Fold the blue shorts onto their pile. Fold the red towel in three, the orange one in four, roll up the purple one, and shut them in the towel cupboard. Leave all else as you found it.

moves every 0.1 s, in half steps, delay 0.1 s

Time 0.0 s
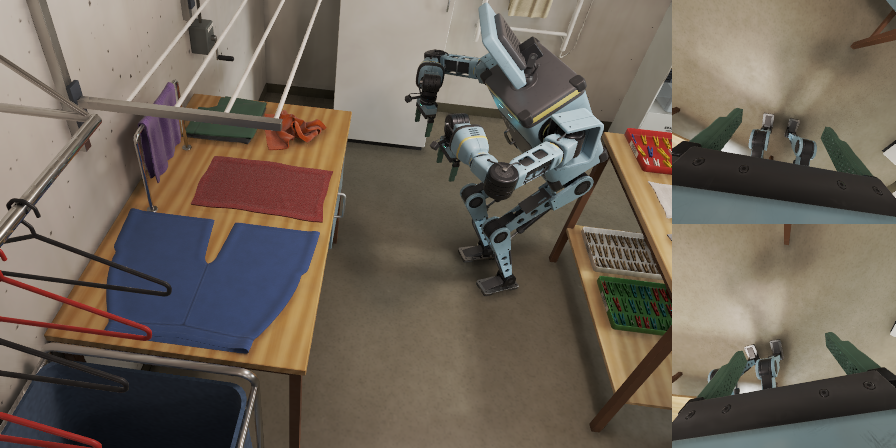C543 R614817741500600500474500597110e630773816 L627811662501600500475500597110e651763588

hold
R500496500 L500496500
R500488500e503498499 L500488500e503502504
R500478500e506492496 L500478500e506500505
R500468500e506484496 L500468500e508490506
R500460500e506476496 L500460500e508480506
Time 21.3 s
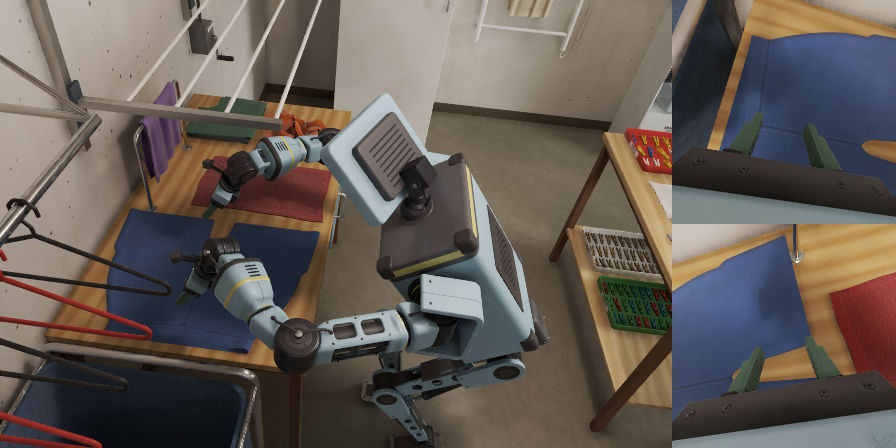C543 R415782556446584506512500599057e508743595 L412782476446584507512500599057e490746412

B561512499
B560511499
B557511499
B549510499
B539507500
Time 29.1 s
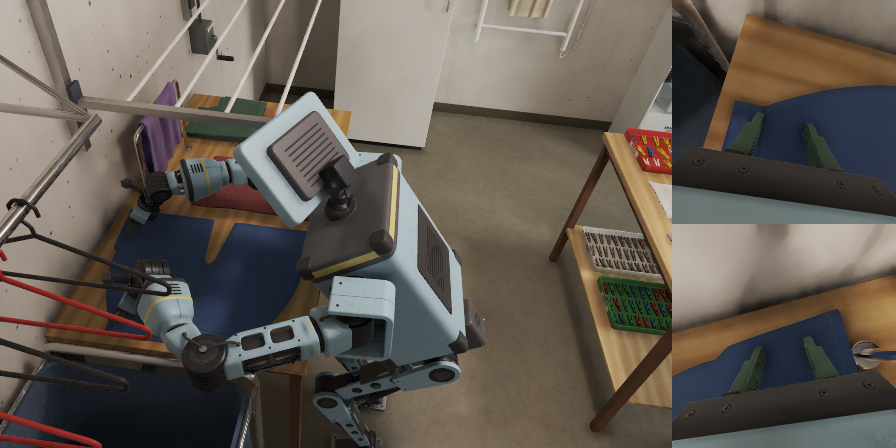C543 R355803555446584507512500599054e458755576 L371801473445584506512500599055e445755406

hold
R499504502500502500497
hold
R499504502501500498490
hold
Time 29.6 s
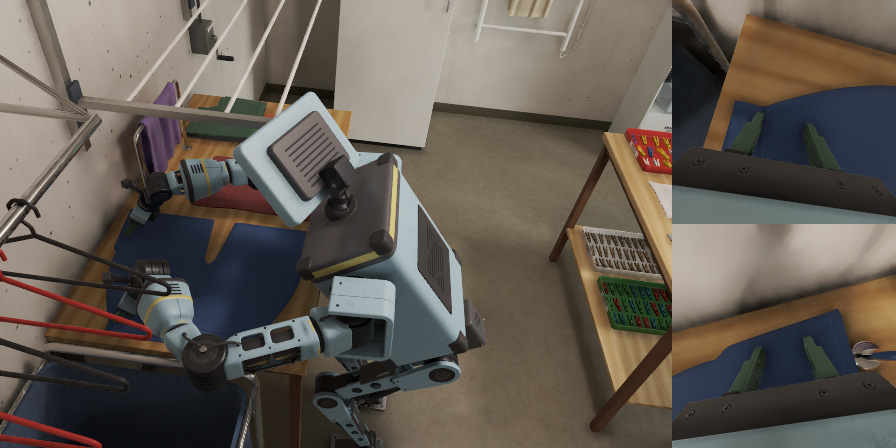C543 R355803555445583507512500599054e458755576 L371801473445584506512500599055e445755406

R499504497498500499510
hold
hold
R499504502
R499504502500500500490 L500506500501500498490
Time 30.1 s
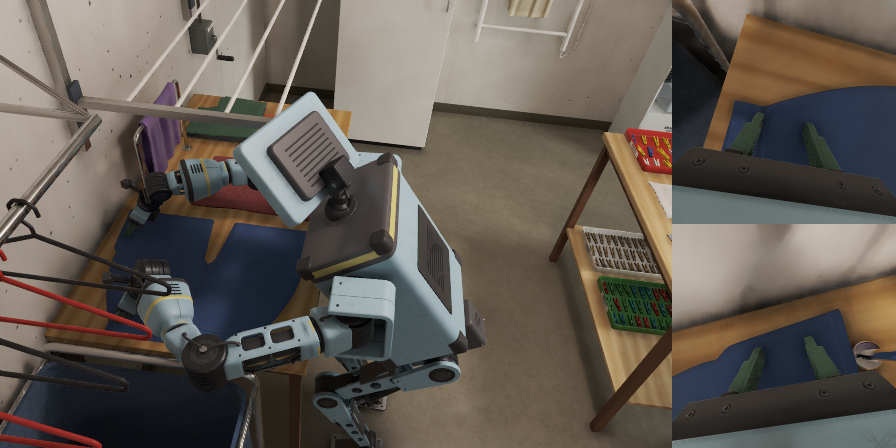C543 R355803555446584506512500599056e458755575 L371801473445584506512500599055e445755406

R499504502500500500490 L500506500501500498490
hold
R500504500500500500503 L498506499500500500503
R500504500500500500494 L500506500500500500494
R499504502500500500490 L500506500499500497490
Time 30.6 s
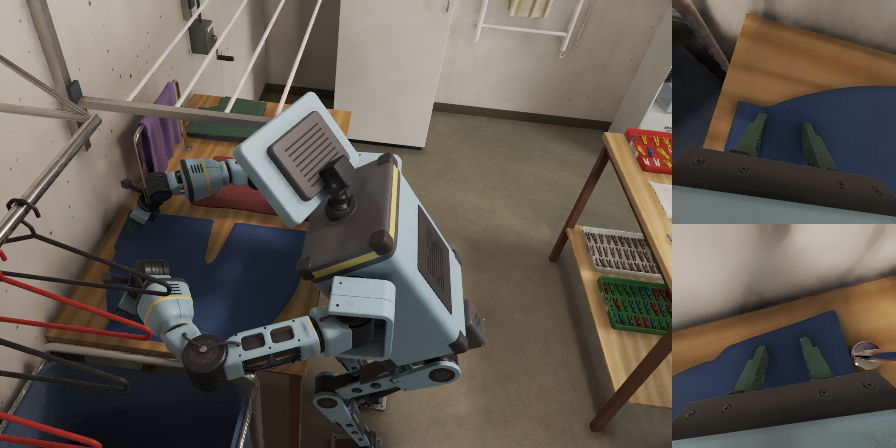C543 R355803555445584507512500599049e458755576 L371801473445584507512500599049e445755406

hold
R498504499498500499503
hold
R500504500501500498490 L498506499500500500494
R499504502501500498490
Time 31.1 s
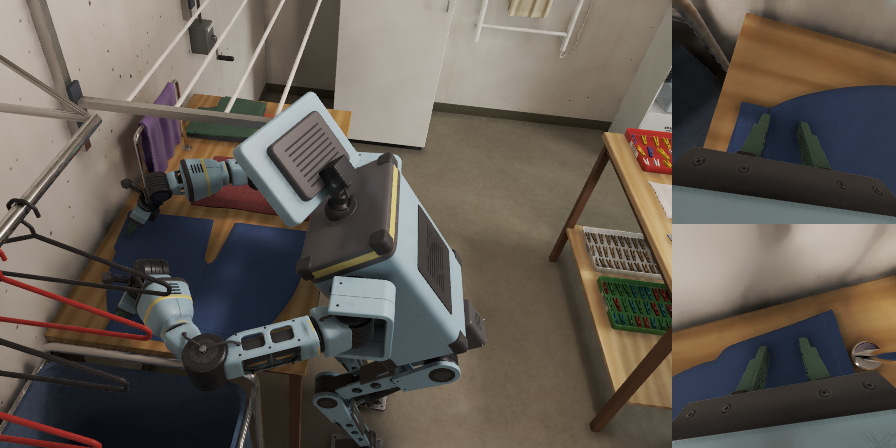C543 R355803555445584506512500599042e458755576 L371801473446584506512500599039e445755407

hold
R500504500500500500503
R500504500500500500494 L500506500501500498493
R499504502500500500490
hold
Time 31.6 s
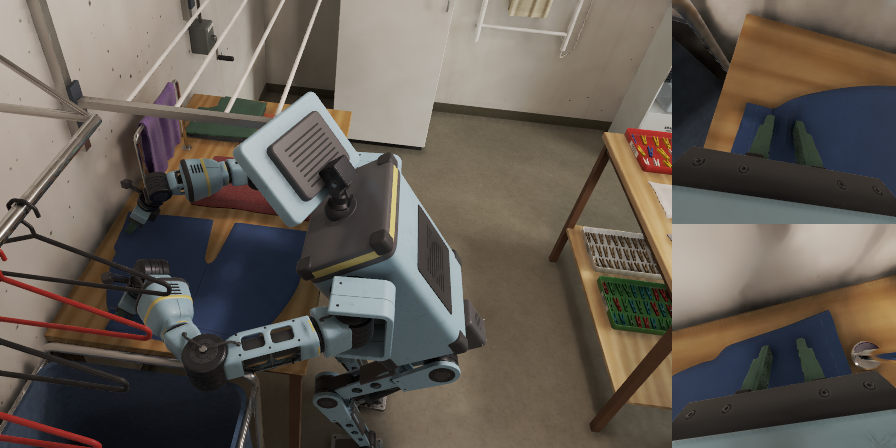C543 R355803555446584507511500599029e458755576 L371801473446584506512500599027e445755407

L500506500500500500500
R498504499498502499494 L500506500500500500492
hold
R499504502500500500500
hold
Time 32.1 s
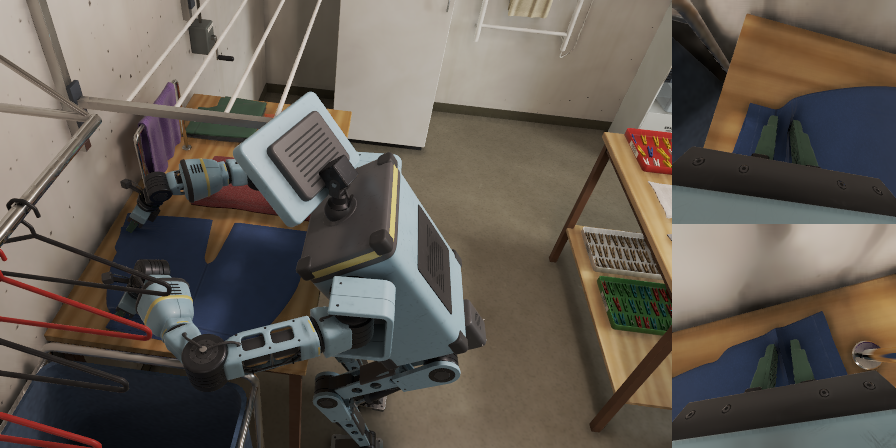C543 R355803555446584506512500599020e458755575 L371801473446584506512500599019e445755406

R499504502500500500492 L498506499501500498493
hold
L498506499
hold
R499504502501500498495 L498506499500500500493
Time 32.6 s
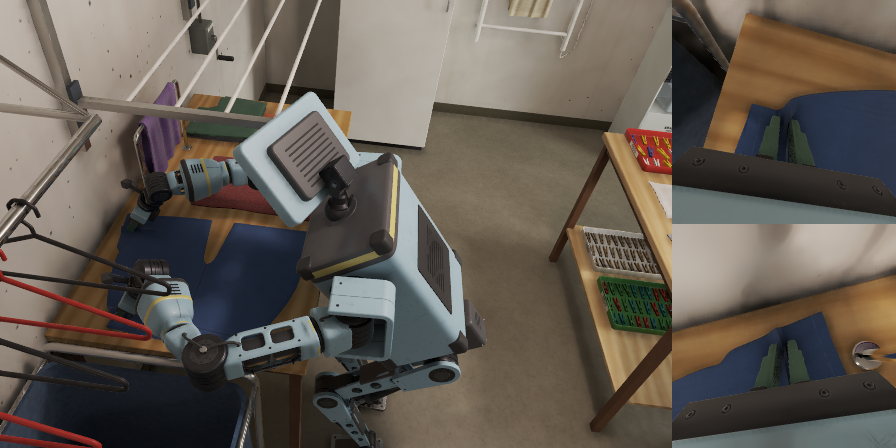C543 R355803555445584506512500599013e458755576 L371801473446584507512500599013e445755406

L498506499500500500493
L499506497498500499503
hold
L499506497500498500495
hold
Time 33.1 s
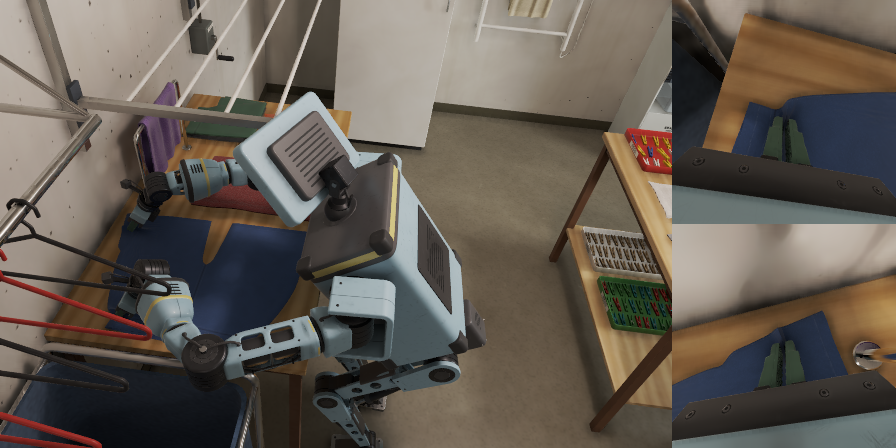C543 R355803554446584506511500599007e458755575 L371801473446584507512500599007e445755407

hold
hold
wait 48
R505482504 L502490496
R510462502e505474522 L504474495
R514448502 L504462495
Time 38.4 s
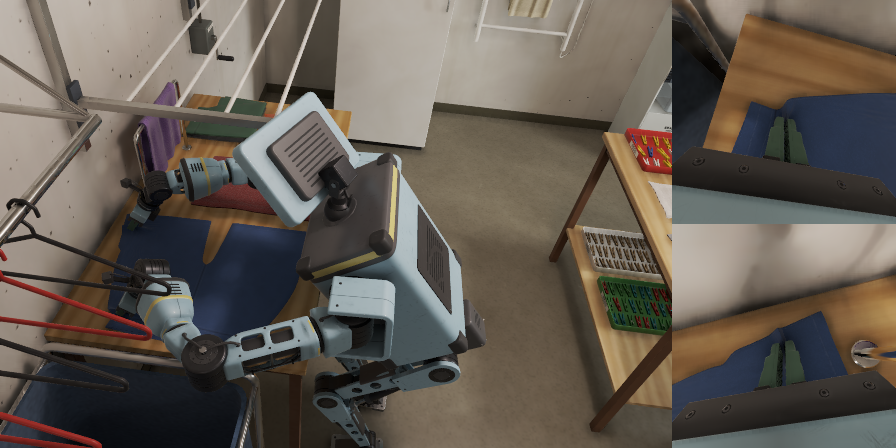C543 R355801554446584506511500599007e458754576 L371800473446584507512499599004e446755406

R515448501 L506462496
R520450500 L508468497
R525454499 L511472496
R529456500 L512472497
R529454498 L512474497e503482493
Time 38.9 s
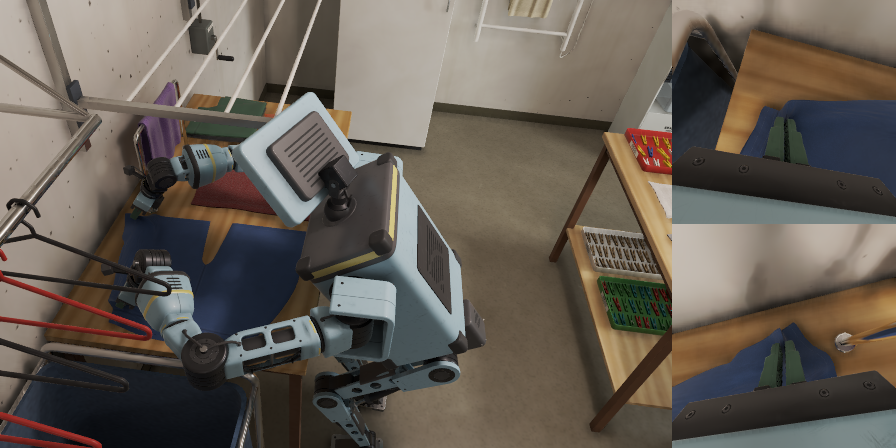C543 R361788554446584506512500599006e460747583 L373791473446584507512500599004e446751405

R529454498 L512474499e503480495
R528454498 L512474499
R528458498 L513476500
R530458497 L512474497
R539464496e517476530 L515476496
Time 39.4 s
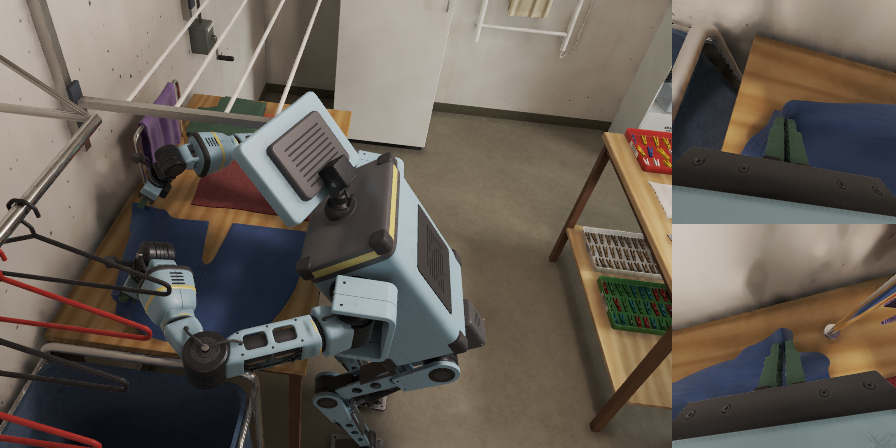C543 R368776553446584506512500599006e463741590 L377784472446584507512500599004e447747403

R546470495 L519480498
R551474495 L521482499
R552474493 L521480499
R552476493 L519480498
R552474493 L519482498
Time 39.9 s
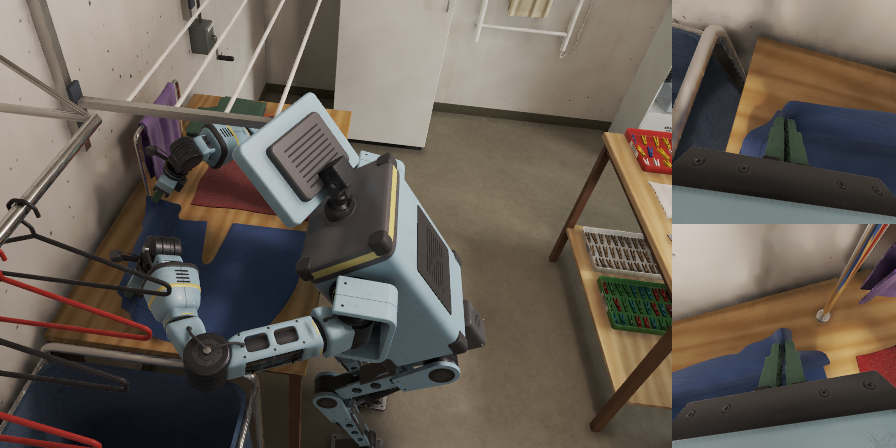C543 R381768552446584506512500599006e467737598 L382779472446584507512500599004e448745401

R551474495 L519482498e507482490
R548476496502500501500 L519484498e507482490
R530486497 L512488499e502494496
R510498498 L504498500e500500500
hold
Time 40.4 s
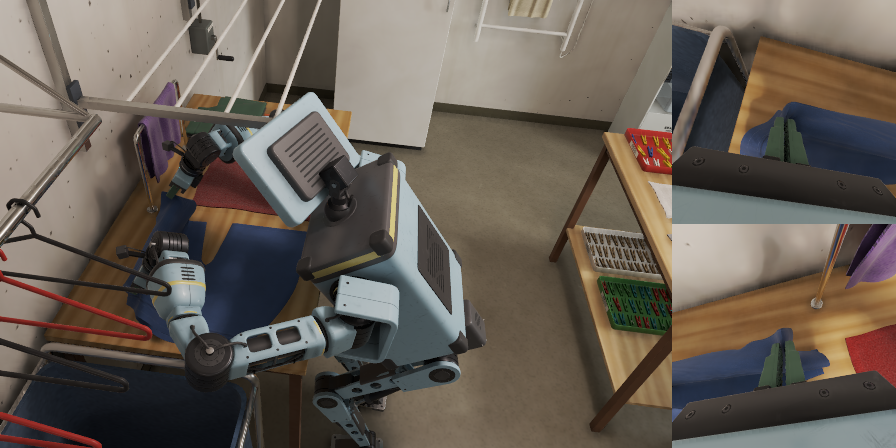C543 R392763550445584507512500599006e471734604 L386775471446584506512500599004e449742399

hold
hold
hold
hold
hold
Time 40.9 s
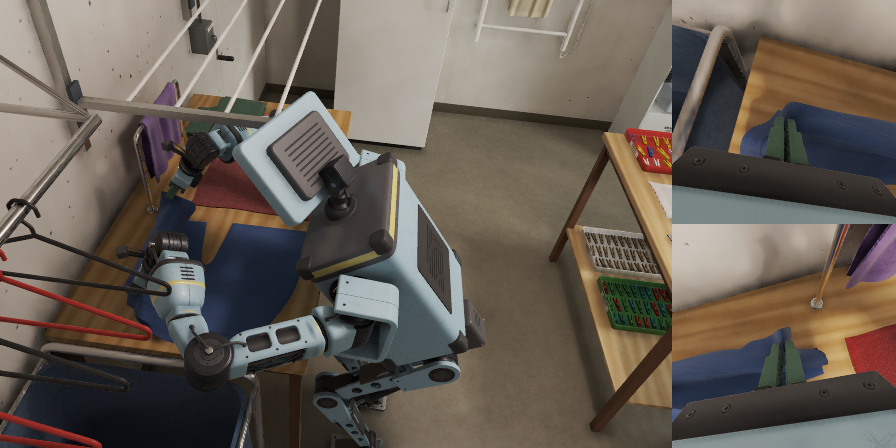C543 R392763550446584507512500599006e471733604 L386775471446584506512500599004e449742399

hold
hold
hold
hold
hold
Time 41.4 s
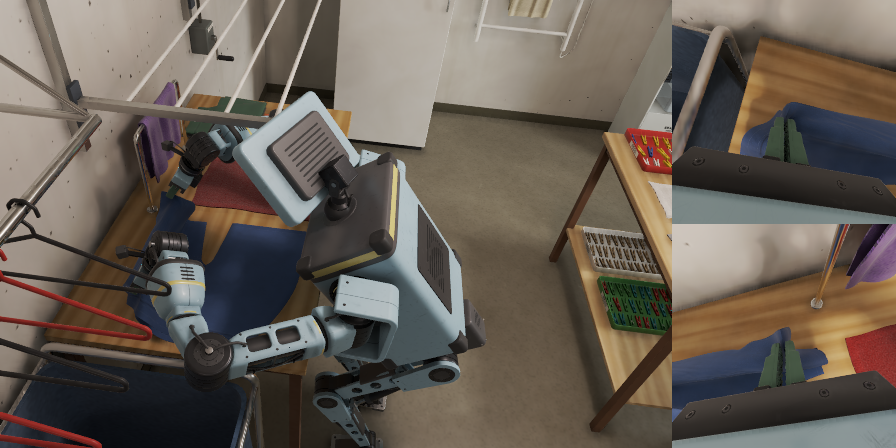C543 R392763550446584507512500599006e471733604 L386775471446584506512500599004e449742399

hold
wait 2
B499500500
B492500500
B479500500
R504496500500500500500 B465500500
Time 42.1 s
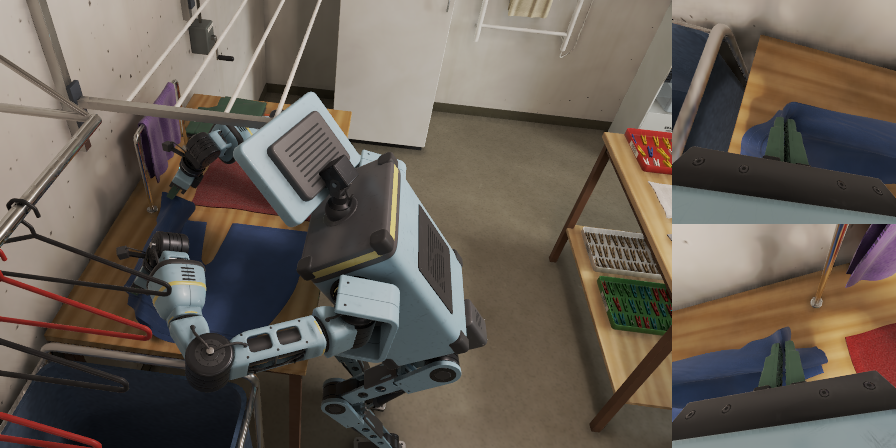C543 R393763550446584507512500599006e472733604 L387775471446584506512500599004e450742399

B453500499
B445500499
B440500500
B439500500
B440500499
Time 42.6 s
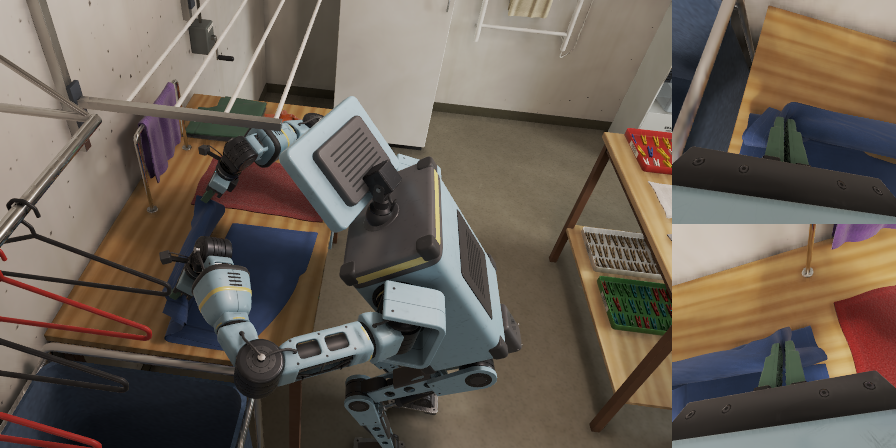C543 R422763547446584507512500599006e497733601 L416775468446584506512500599004e475742396

R502500501 B445500499
B454500500
B464500500
B477500500
hold
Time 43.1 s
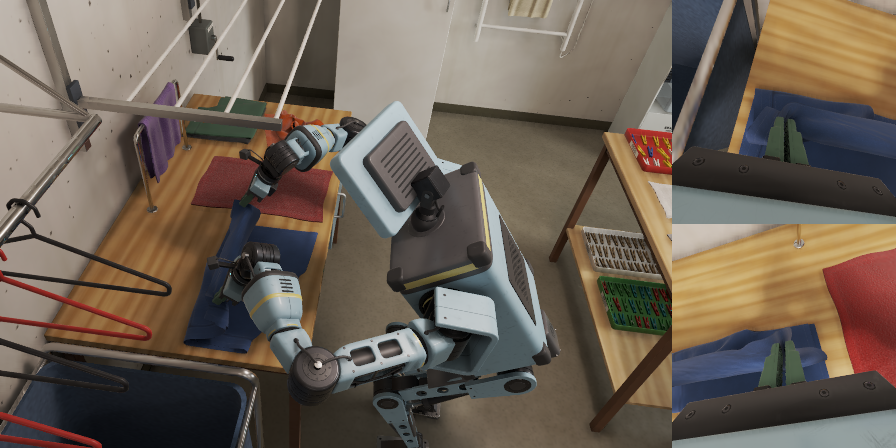C543 R448762544446584507512500599006e525734598 L441774465445584507512500599004e502742392

hold
hold
hold
hold
hold
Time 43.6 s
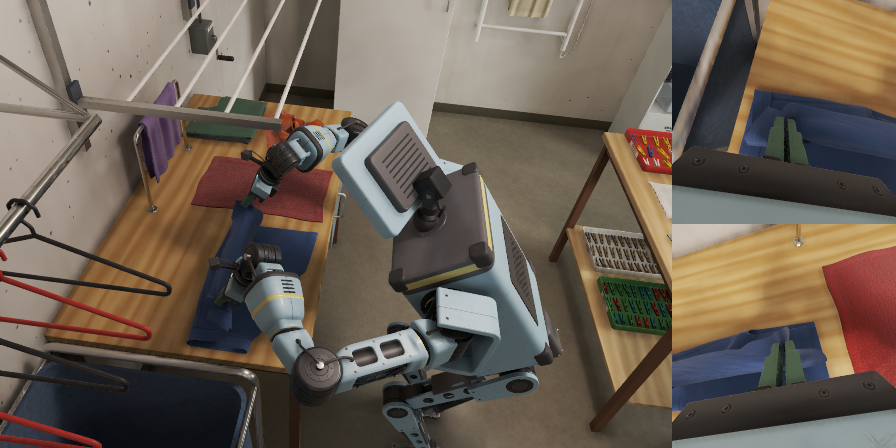C543 R448763544446584507512500599006e527734597 L442775465446584507512500599004e504742392

hold
hold
hold
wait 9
R500502500
Re499496502 L500502500e500498500
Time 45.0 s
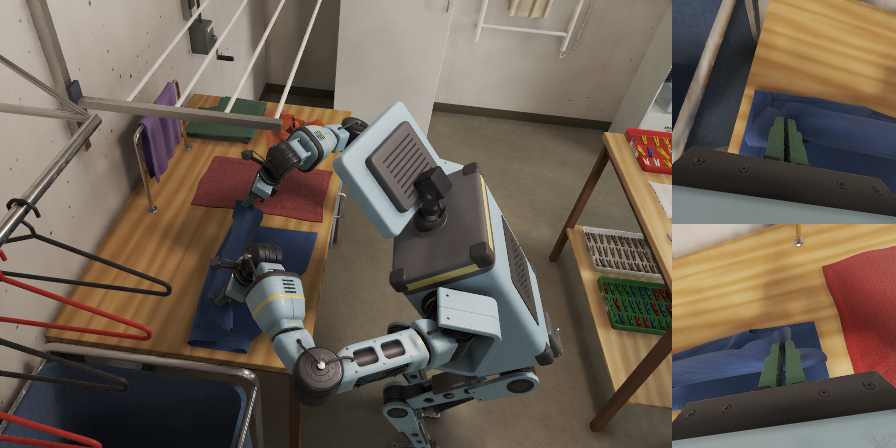C543 R448763544446584507512500599006e527734597 L442775465446584507512500599004e504742392

Re502492501 Le503492499
Re502488501 Le503490499
Re504488502 Le504488500
Re504486502 Le504484500
Re504480500 L500500500e507476499
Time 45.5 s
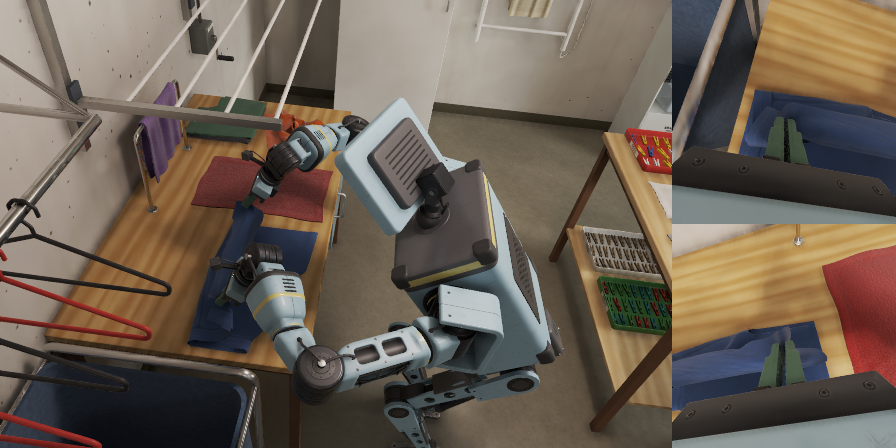C543 R448763544446584507512500599006e528732598 L442775465446584506512500599004e505740392

R500506500e504480500 Le504480500
Re504480500 Le504482500
Re504480500 Le504482500
R500498500e504480500 Le504478500
Re503484499 Le504482502
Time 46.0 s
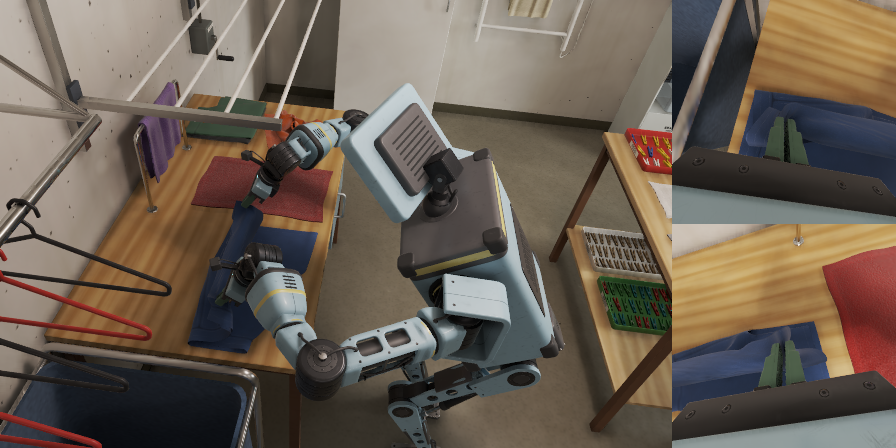C543 R448763544446584507512500599006e529726598 L442775465446584507512500599004e506734392

R499500502e503482499 Le504480502
Re503480499 Le504480502
R500500500e503482499 Le504482502
R500498500e503482499 L500498500e505482503
R500498500e504482497 Le505482503
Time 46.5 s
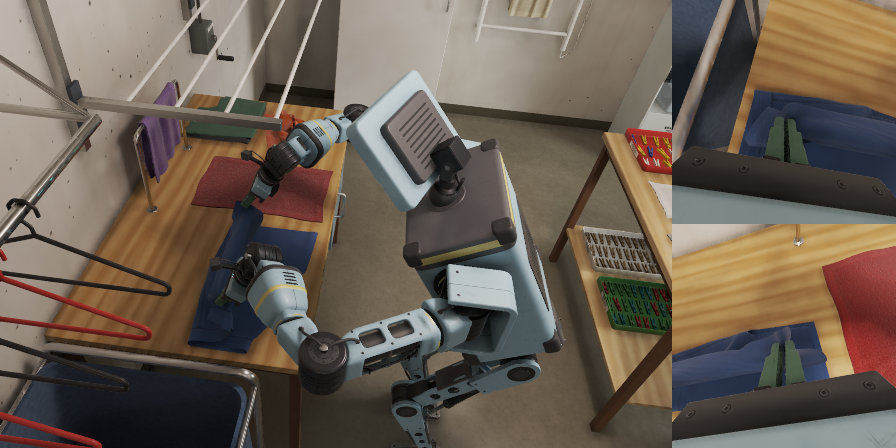C543 R448763544446584507512500599006e530721598 L442775465446584507512500599004e507729392

Re503486499 L500498500
hold
hold
hold
hold
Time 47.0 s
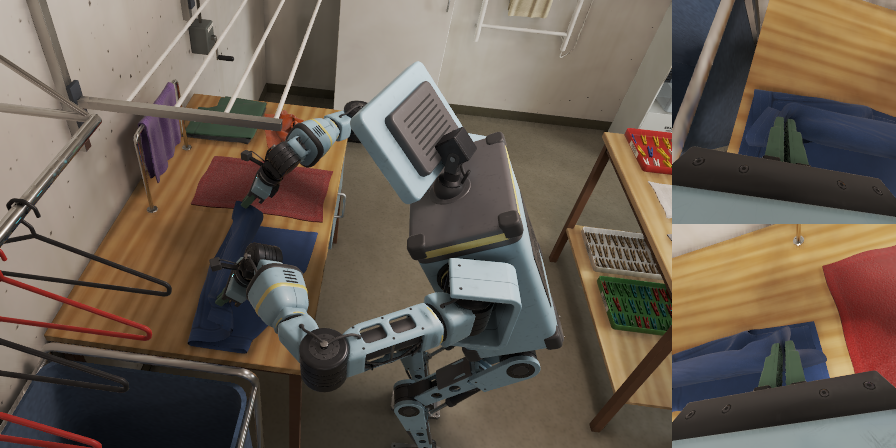C543 R448763544446584507512500599006e530719597 L442775465446584507512500599004e508727393

hold
hold
R504498500501500503500 L501498498499500502500
R525502499501500512500 L505500498499500511500
R546506495502502519500 L512502497501500521500
R556508493504502524500 L519504498503500526500
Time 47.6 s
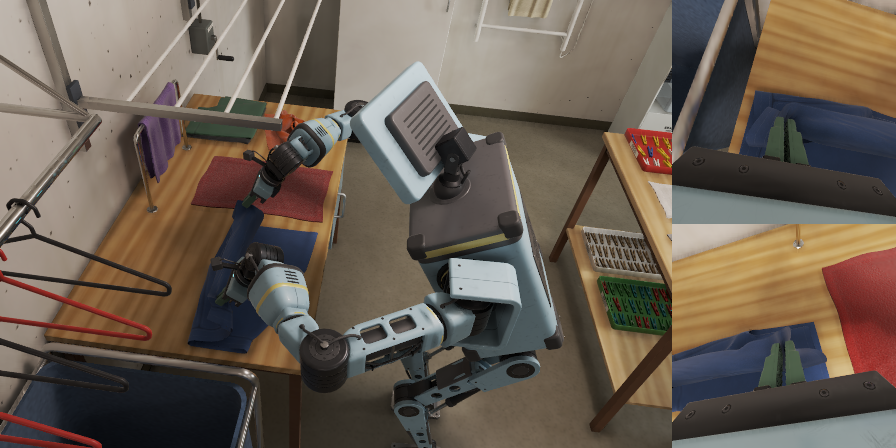C543 R450763544443582507512500599006e532719599 L442775465443582506512500599004e508727392

R559508492503500526500 L517502497503500526500
R558510494503500526500 L516504499502500523500
R556508493504500524500e518514522 L516502499501500525500e510512483
R558508494504500524500e515514516 L517504497503500526500e512516484
R556508493504500524500e512518512 L518502495503500526500e512518484
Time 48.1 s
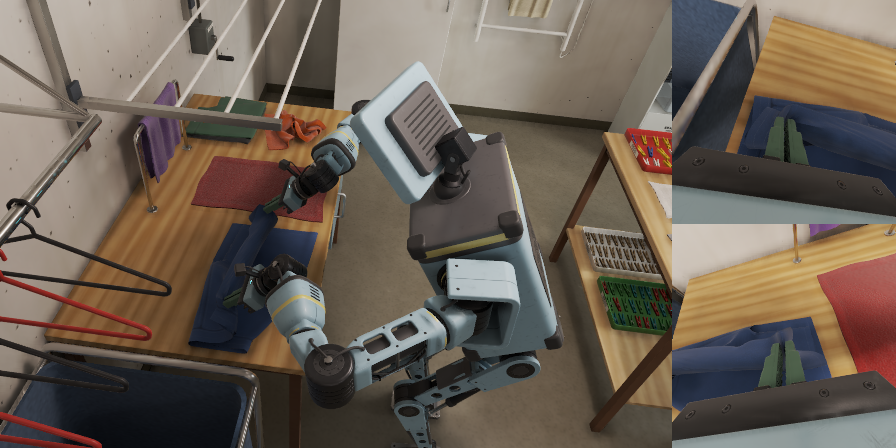C543 R466765541426566509512500599006e538723607 L447776464426566509512501599004e511731386

R551522495503502521500e507528508 L519510498501500521500
R544536496503502517500e505536504 L517516497501500516500
R541540497502500514500e504536500 L517520497502500514500
R539538496502500514500 L518520495501498516500
R542540495502500514500 L520520496501498516500
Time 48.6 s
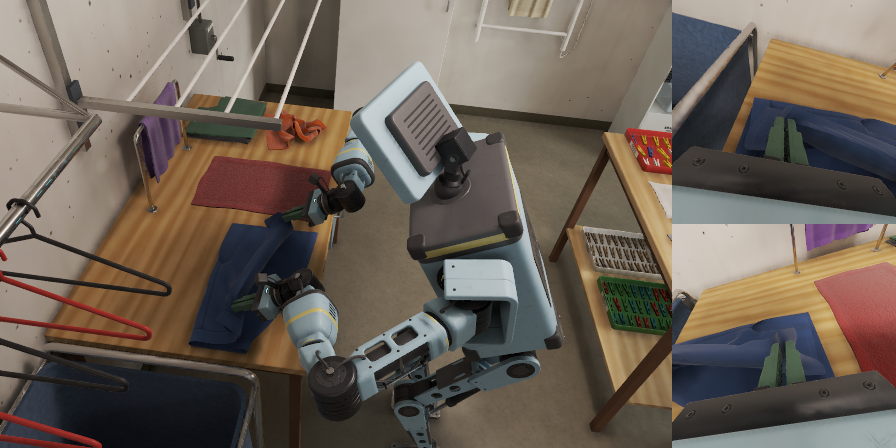C543 R479772540415551510512500599007e540731609 L452779464415551511513500599004e514737383

R544542496504500515500 L518520495501500516500
R543542498504502515500 L517520497499500515500
R539538496503502512500e501538489 L515518496500498513500
R526524497501500507495e500520491 L510510498
L504504500501500503500
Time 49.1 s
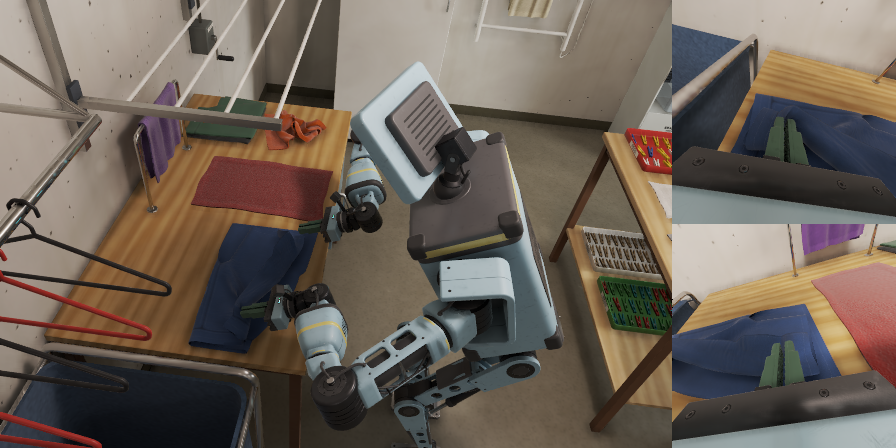C543 R491782538409539511513500599005e541743607 L457784463408539511512500599003e517744382

hold
hold
hold
hold
R500500500
R501496498500500496510
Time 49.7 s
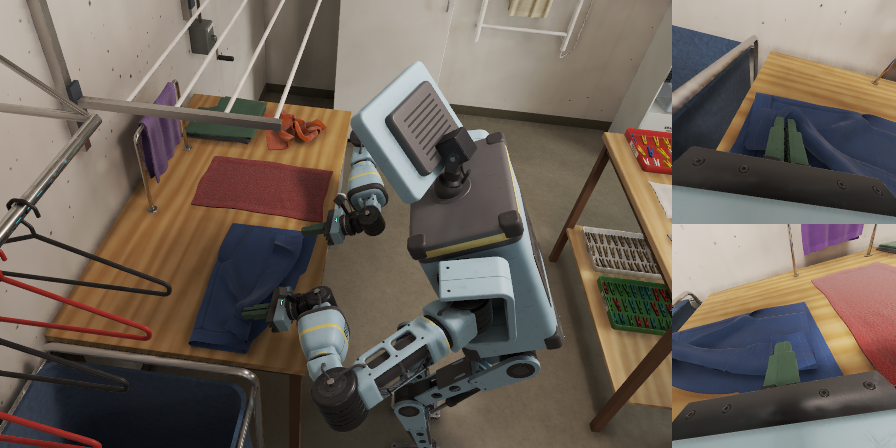C543 R492783538408538511512500599000e541743607 L457785463408538511512500599003e517745382

R502484496500498482509
R503474495498494471515
R505470494498494466500
R506470492498494466514e495446506
R506470492500494467500
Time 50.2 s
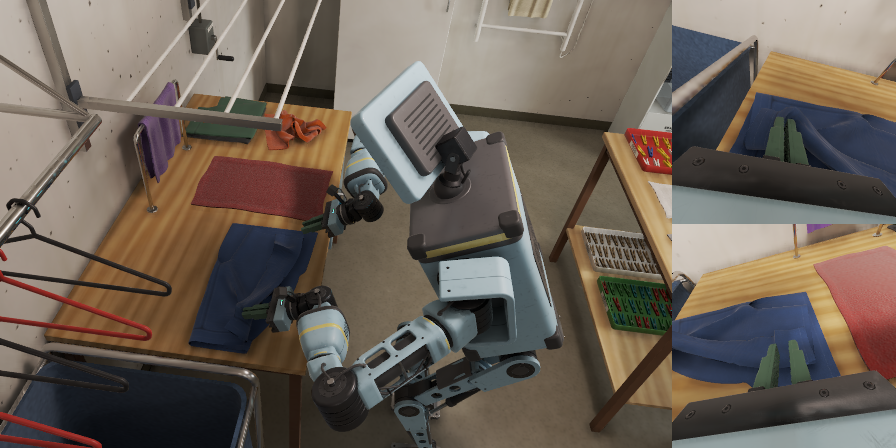C543 R493778537418556508509499600021e541737609 L457785463408538511512500599003e517745382

R505468494501494465507
R507470494499494464500
R508470493498494466508
R508470493498494466500
R508468493498494466507
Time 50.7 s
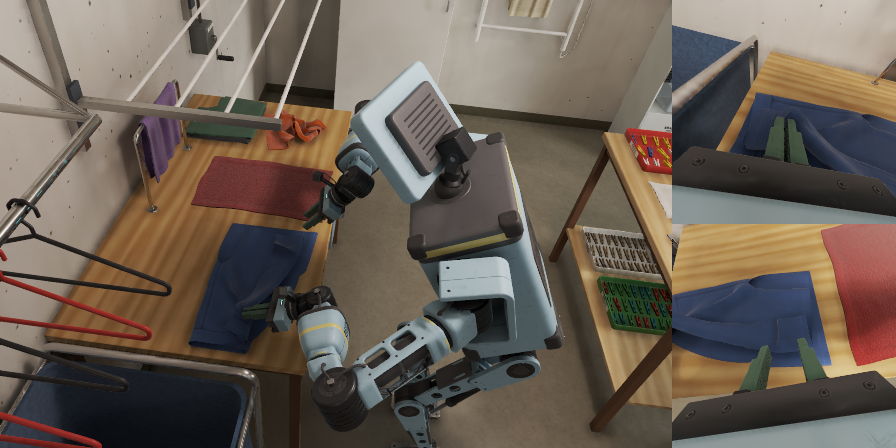C543 R494770535439579504503498600038e540725610 L457785463408538511512500599003e517745382

R510468494498496466500
R510468494499496464508e491464487
R510466494499494464500
R511466492498494466507
R511466492498494466500
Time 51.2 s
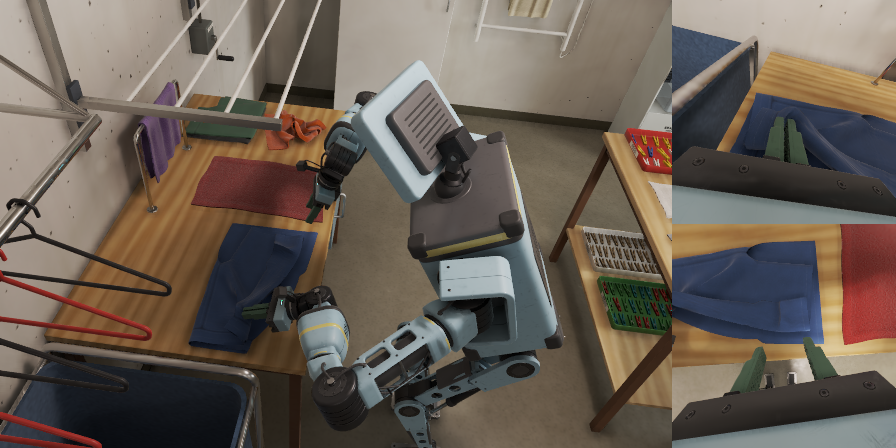C543 R496761534467594500497499600059e538716607 L457785463408538511512500599003e517745382

R507470494500496471500
R504484497501498485500
hold
hold
L514506498499500493500
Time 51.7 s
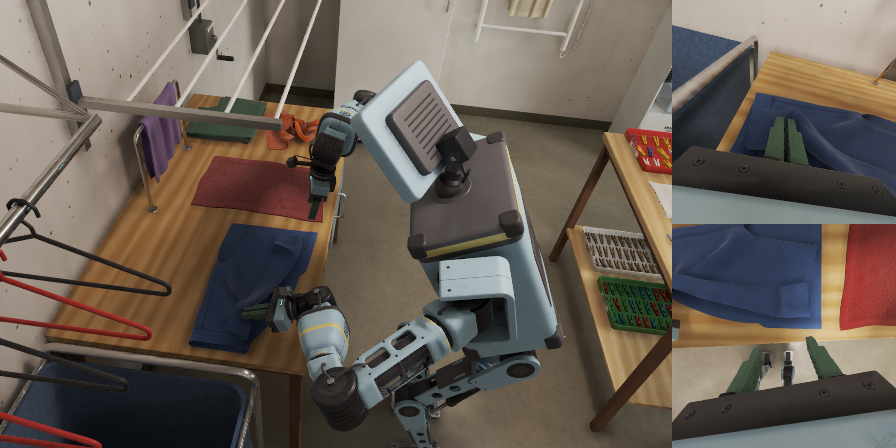C543 R497756532483598499495500600060e536713604 L457785463408538511512500599003e517745382

R500500500 L526512497499500484500
L532516497498500481500
L530514497499500484516
L519510498499500488500
hold
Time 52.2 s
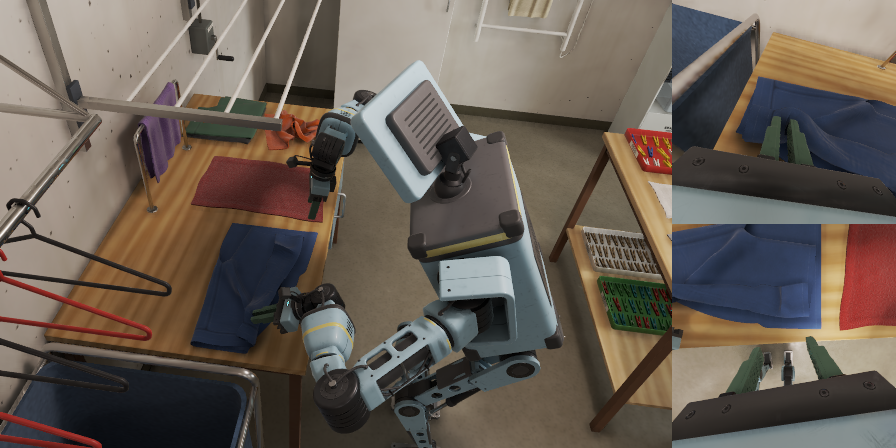C543 R497756533483598499495500600060e536713604 L464788462414549511512500599018e518744381

hold
L500500500500500500520
hold
hold
hold
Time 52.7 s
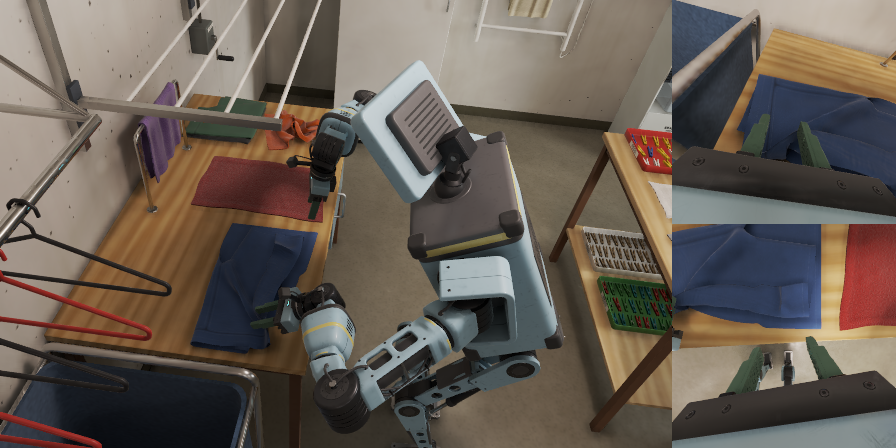C543 R497756533482598499495500600060e536713604 L464788462414550511512500599039e518744381

L504498500500500500505
L525490499500500491500
L546482495498500481505e497476492
L556478493497498479500
L554476494498500477500
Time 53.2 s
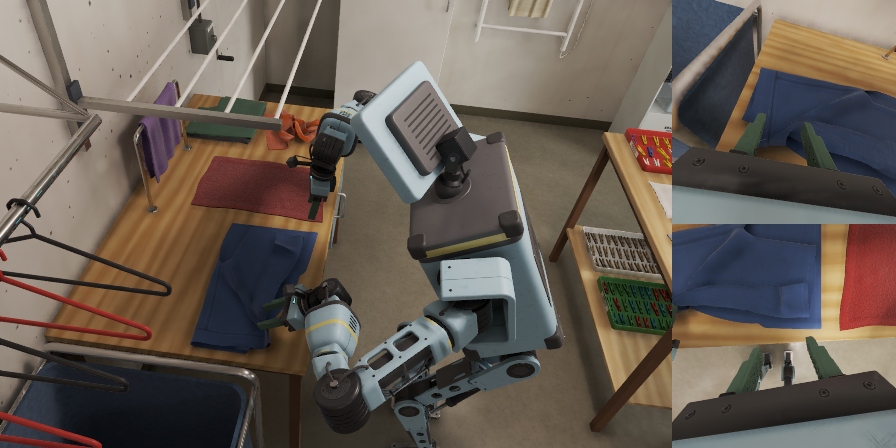C543 R497756533483598499495500600060e536713604 L471785461419558510512500599049e518742380

L537470502497502474500
L520464509494504471504
L510460516493506468500
L510458516493508468500
L511458514495508469500e486456516
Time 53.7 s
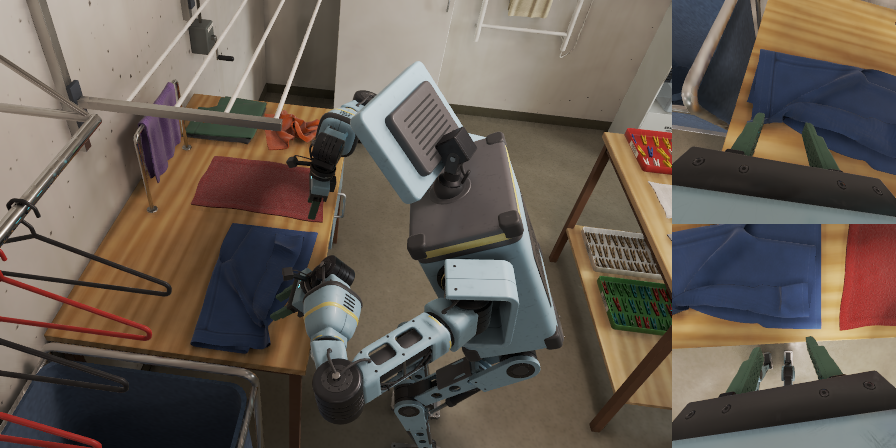C543 R497756533482598499495500600060e536713604 L479776463437577509516501599053e516734380

L512460512495508469503e487456518
L512460512495506469500
L513458515495506469500
L513458515495508469500
L512458512494508471503
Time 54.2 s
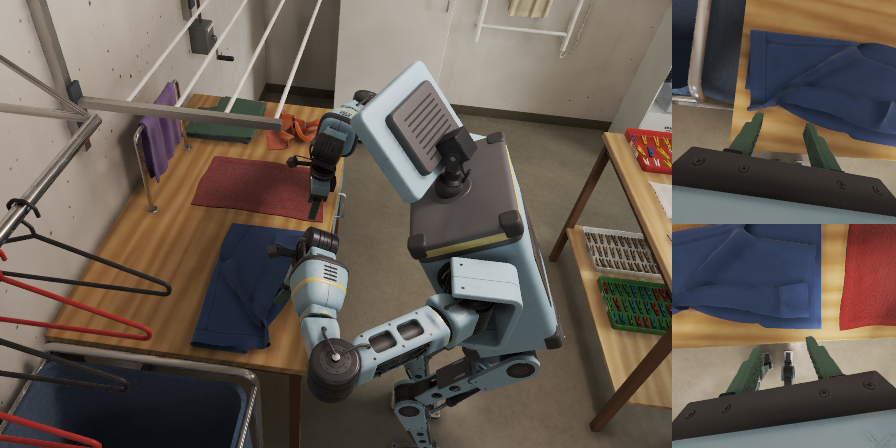C543 R497756533483598499495500600060e536713604 L482765467462592508523501597056e512723385

L515458511494508471500
L514460513494506471500
L507474508496504480500
hold
hold
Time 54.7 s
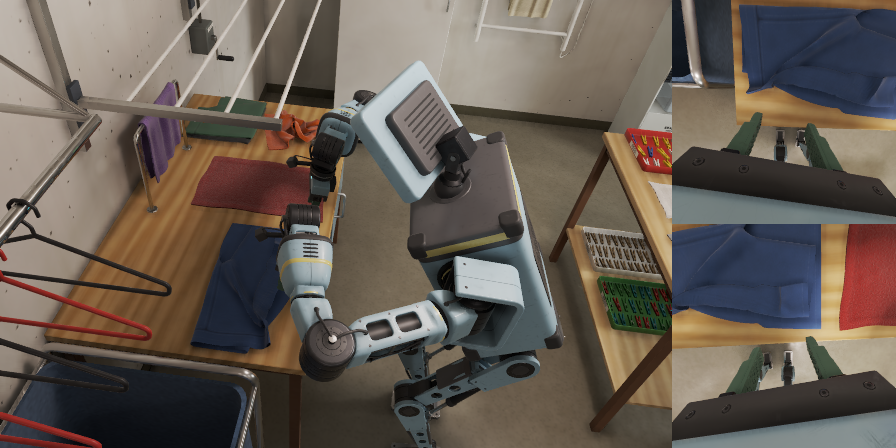C543 R497756533483598499495500600060e536713604 L485756469484599505529500596059e508717392

hold
R492510503499486497500 L496512494498514499500
R483522508500470496500 L491522487496528498497
R479528508501466494500 L486528482496532498500
R478524505501466494497 L486526482496532498500e507508486
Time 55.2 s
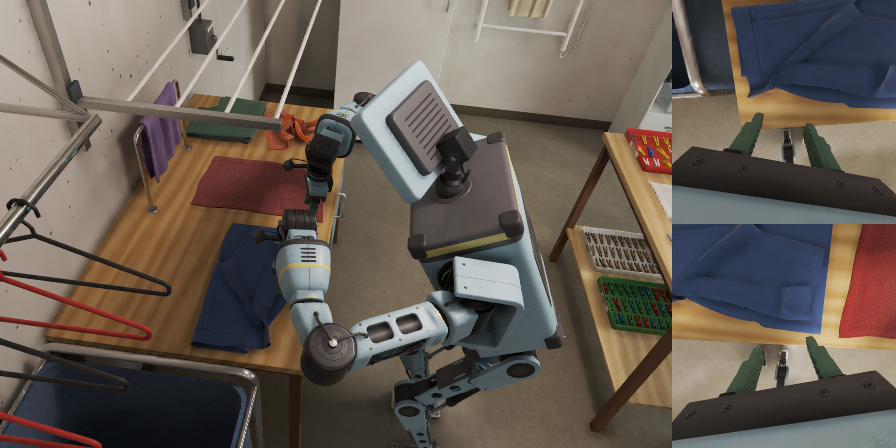C543 R495759534485599497481500598060e536715604 L484759467485599506542501591056e509719391

R480524506501466494500 L488526483496534498500
R480524506500466496500 L489524486496534498500
R480526506500466496500e498510499 L489526486495534497500
R479526508501466494500 L487526485495534497497
R481524509501466494500 L488526483496532498500
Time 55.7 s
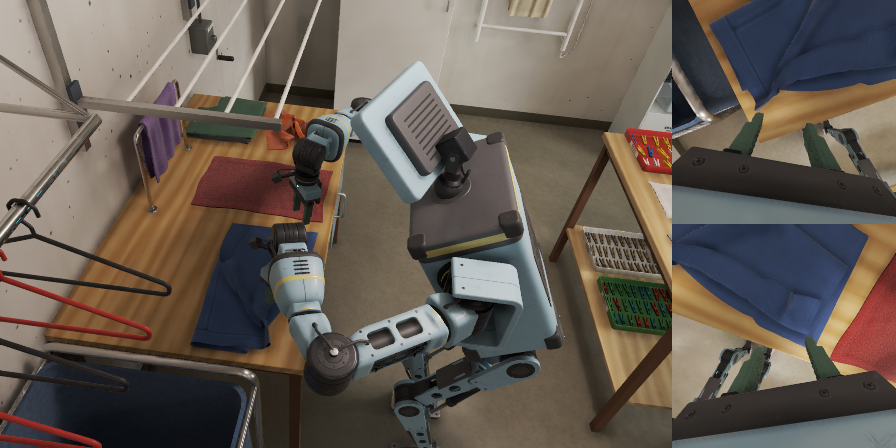C543 R490766535492599494451502587057e535719604 L480766463489599506568503573056e510722387

R481524507500466496497 L488524483496532498500
R480524506500466496500 L490524484496534498500
R479524508501468494500 L490524484496534498500
R481524509501468494500 L488526483495532497500
R481526509500466496500 L488526483495532497496
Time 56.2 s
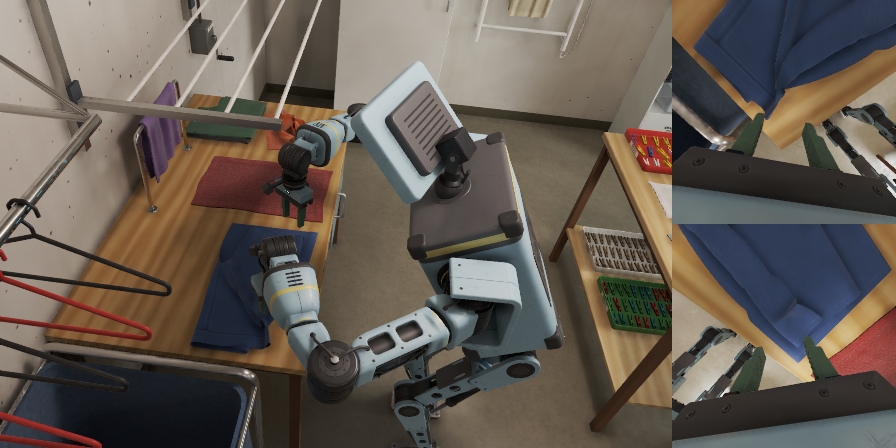C543 R484772537500600493427505568054e533723601 L477772459493600505588503548053e512725385

R479526508500466496500 L488524483496534498500e502502496
R479524508500466496497e488504483 L488524483496534498496
R481524509501466494497 L488524483496532498500
R479524508500466496500 L488526483495532497500
R481526507500466496500 L488526483495534497500
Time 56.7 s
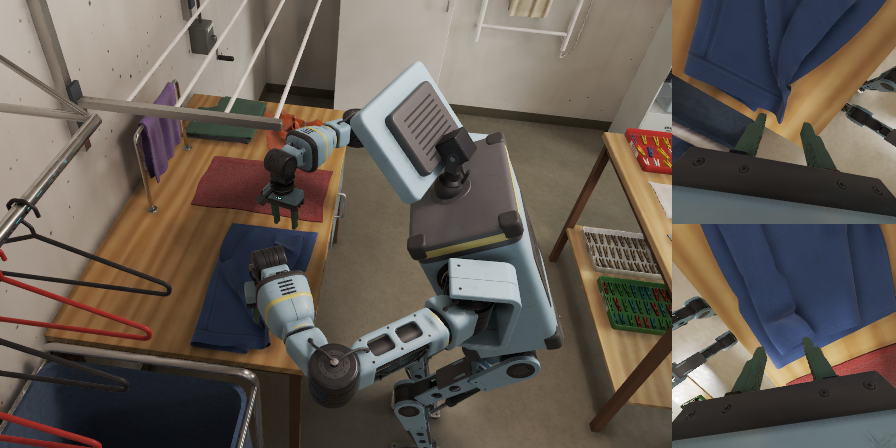C543 R479779540508600494409510541051e530725597 L474779454496600503598503519049e512727384

R481524509501466494500 L488524483496534498497
R481524509501466494500 L488524483497532496500
R481522509502470496500 L490524484497530496500
R487514505501482498500 L495516491498520499500
hold
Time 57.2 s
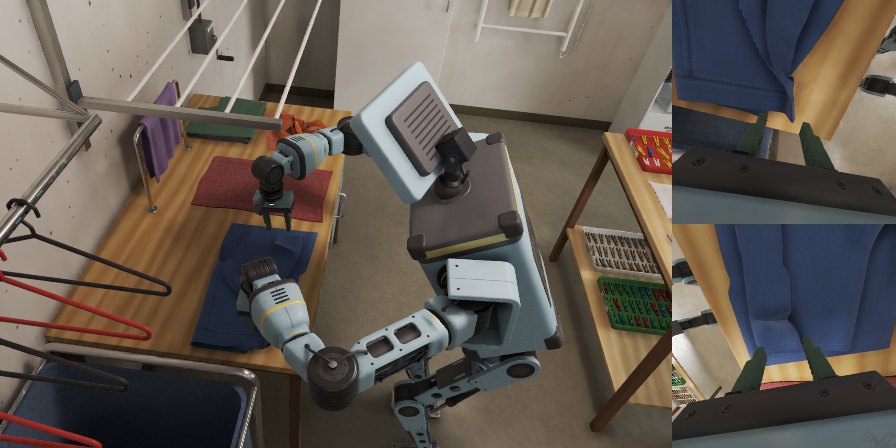C543 R473786542514599498402514513051e527729591 L471786450500600501599500489046e512730384

R500500500
hold
R499504502500500500500 L500502500
R496520503499500493500 L506516501498500499500
R495536502499500488500 L515532505
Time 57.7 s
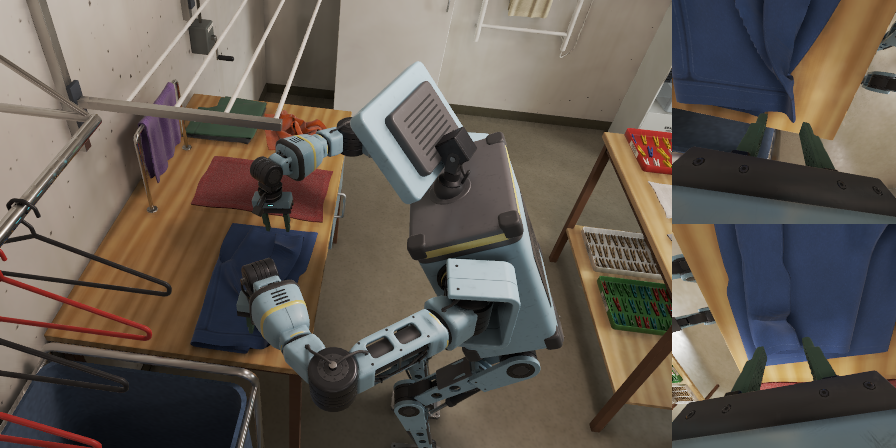C543 R473786542515599498402515512051e527729591 L471786450499600500599501488046e512730384

R493544501498500486500 L519540507
R493542501498500486500 L517538506
R496534500500500491500e491510476 L512534503
R501526498 L504528502
R503520499 L500526500
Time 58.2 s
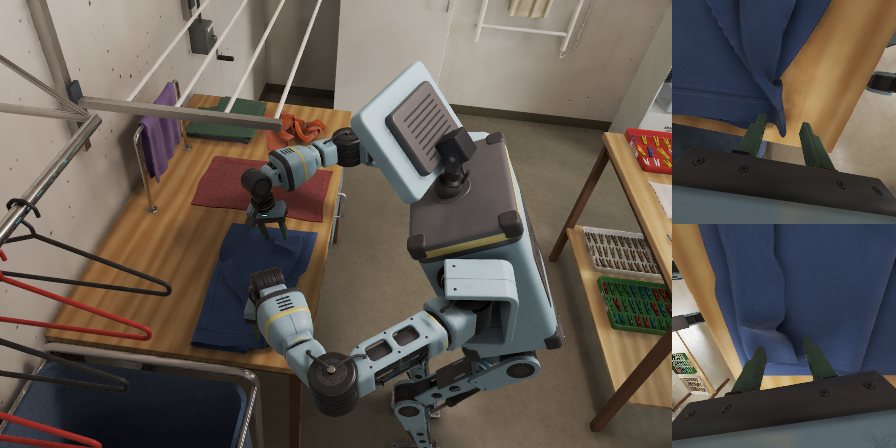C543 R472797542525597497404526511051e524734584 L475796451500600500599500488046e513735384

R506520501500500500495 L500524500500500500497
R511512501 L500514500
R519506498500500500496 L500504500500500500497
R524500496
R523500498500500500493 L500500500500500500494
